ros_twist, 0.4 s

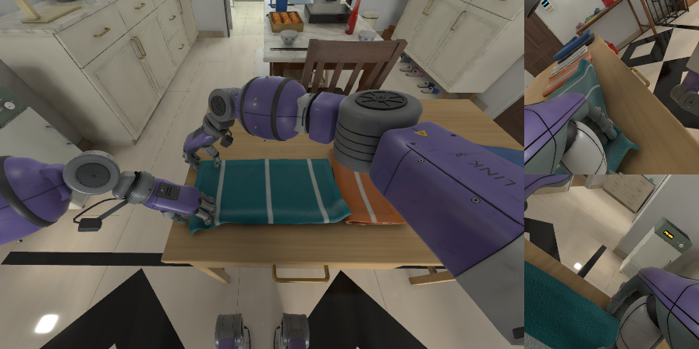R 533 173 776, 0 -3 -100, 1 100 -3, 46, tips 15 16 125, 21 77 126, 4 78 125, -13 77 121. L 354 168 776, 1 -5 -100, -3 100 -5, 46, tips 15 -16 124, 21 -77 125, 4 -78 125, -12 -77 122. Base. Head 0 54. Camera 181 0 1213, 58 0 -81, 0 -100 0

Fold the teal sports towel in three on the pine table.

right_twist: {linear: {x: 0.002, y: 0.001, z: -0.002}, angular: {x: 0.00, y: 0.00, z: 0.00}}
right_gripper: {position: 0.000}
right_thumb: {thumb_x: 0.011, thumb_y: 0.106, thumb_z: -0.041}
right_index: {index_x: -0.002, index_y: -0.063, index_z: -0.020}
right_middle: {middle_x: 0.000, middle_y: -0.039, middle_z: -0.011}
right_ring: {ring_x: 0.000, ring_y: -0.013, ring_z: 0.000}
left_twist: {linear: {x: 0.000, y: 0.000, z: 0.002}, angular: {x: -0.03, y: -0.01, z: 0.00}}
left_gripper: {position: 0.000}
left_thumb: {thumb_x: 0.010, thumb_y: -0.095, thumb_z: -0.032}
left_index: {index_x: -0.002, index_y: 0.059, index_z: -0.013}
left_middle: {middle_x: 0.000, middle_y: 0.036, middle_z: -0.008}
left_ring: {ring_x: 0.000, ring_y: 0.011, ring_z: 0.000}
cmd_vel: {linear: {x: 0.000, y: 0.000}, angular: {z: 0.000}}
head: {pan: 0.00, tilt: 0.00}
